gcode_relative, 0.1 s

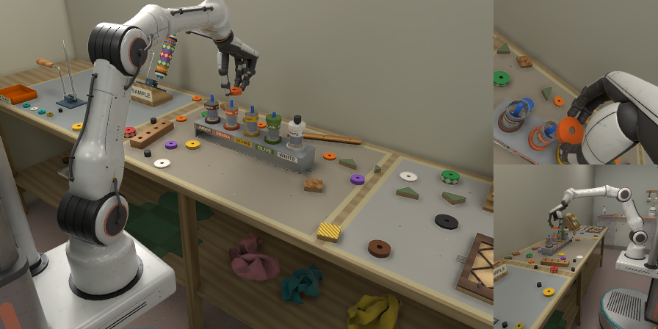R 724 231 1022, 0 -1 -100, 99 15 0, 46, tips 21 32 177, 34 99 178, 9 99 178, -14 60 80, -31 59 72. Base. Camera -250 -747 1518, 63 59 -50, 69 -73 1

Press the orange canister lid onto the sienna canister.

G91 G1 X1.0 Y3.9 Z-8.7 A0.0 B0.0 C0.0 S31.6
